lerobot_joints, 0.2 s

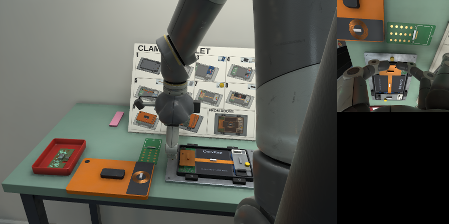R joints 5 13 2 123 -15 51 11, 491 -28 44, 1 -1 -100, 89 -45 1, 15, tips 0 -20 158, 30 124 157, 0 18 160, -30 125 157. Torso joints 666. Base. Camera -76 219 476, 82 -33 -46, -37 -93 2
{"j1.pos": 4.9, "j2.pos": 12.6, "j3.pos": 1.6, "j4.pos": 122.6, "j5.pos": -14.6, "j6.pos": 51.4, "j7.pos": 10.6, "grip.pos": 10, "thumb_x.pos": 0.0, "thumb_y.pos": -20.2, "thumb_z.pos": 157.9, "index_x.pos": 30.3, "index_y.pos": 124.5, "index_z.pos": 157.0, "middle_x.pos": 0.0, "middle_y.pos": 17.9, "middle_z.pos": 160.3, "ring_x.pos": -30.3, "ring_y.pos": 124.8, "ring_z.pos": 156.7, "t1.pos": 666.4, "forward.pos": 0.0, "left.pos": 0.0, "turn_left.pos": 0.0}

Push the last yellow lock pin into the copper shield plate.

{"j1.pos": 5.0, "j2.pos": 13.8, "j3.pos": 1.5, "j4.pos": 123.3, "j5.pos": -14.0, "j6.pos": 49.1, "j7.pos": 11.3, "grip.pos": 10, "thumb_x.pos": 0.0, "thumb_y.pos": -20.9, "thumb_z.pos": 158.1, "index_x.pos": 30.3, "index_y.pos": 124.6, "index_z.pos": 156.9, "middle_x.pos": 0.0, "middle_y.pos": 17.1, "middle_z.pos": 160.1, "ring_x.pos": -30.3, "ring_y.pos": 125.5, "ring_z.pos": 156.4, "t1.pos": 666.4, "forward.pos": 0.1, "left.pos": 0.0, "turn_left.pos": 0.0}
